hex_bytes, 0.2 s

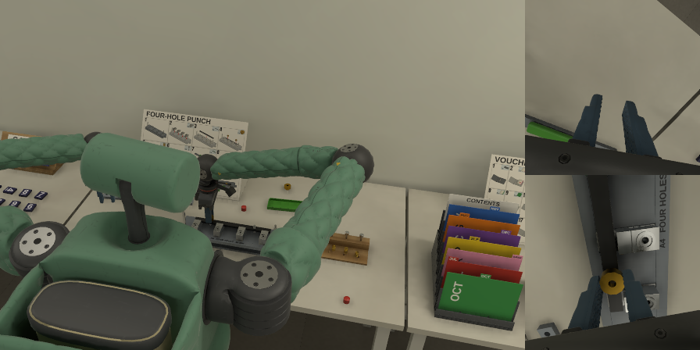R -163 1221 1442, 0 100 0, -12 0 -99, 25. L -498 1125 1412, 1 100 0, -99 1 -13, 26. Base. Camera 1296, 1 59 81, 100 -2 0

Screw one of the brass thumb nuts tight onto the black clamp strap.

800800800800800800FFD800800800800800800C49800800800
